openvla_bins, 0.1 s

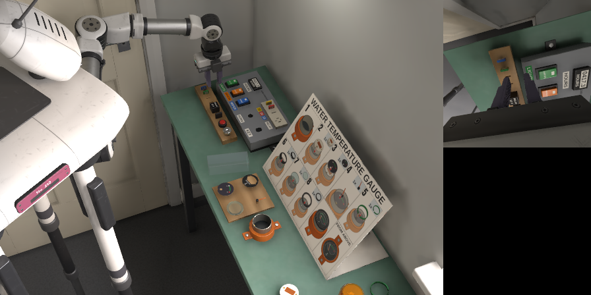R -25 -221 2088, 4 66 75, 93 -29 21, 27. Base. Camera 1514, -3 -65 -76

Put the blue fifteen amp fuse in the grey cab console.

121 126 133 128 128 128 62 128 128 128
